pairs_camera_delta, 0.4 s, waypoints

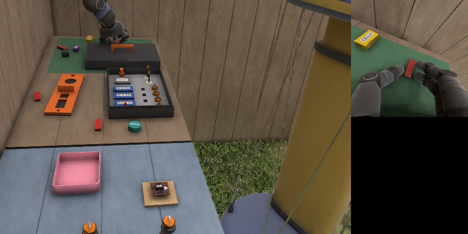R -297 -381 1698, -3 15 99, 93 -35 8, 26, tips 0 -25 176, 15 23 178, -15 23 178. Base. Camera 1412, 7 -85 -52

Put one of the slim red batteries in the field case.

position x=+0 y=+6 z=+4 grip=+1 thumb thumb_x=+0 thumb_y=+0 thumb_z=+0 index index_x=+0 index_y=+1 index_z=-1 middle middle_x=+0 middle_y=+0 middle_z=+0 | base forward=+0 left=+0 turn_left=+0.0
